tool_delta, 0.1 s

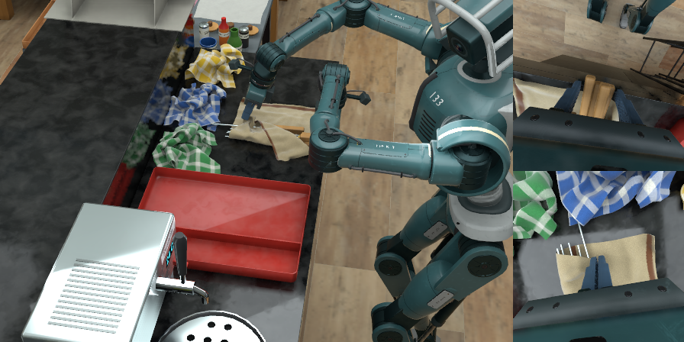R -14 1321 1699, -31 95 4, 15 0 99, 2. L 214 1334 1610, -1 100 0, -15 0 -99, 62. Base. Camera 1359, 1 67 74, 100 -1 0

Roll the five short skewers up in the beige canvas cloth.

R500500500500500500501 L500500482500500500500
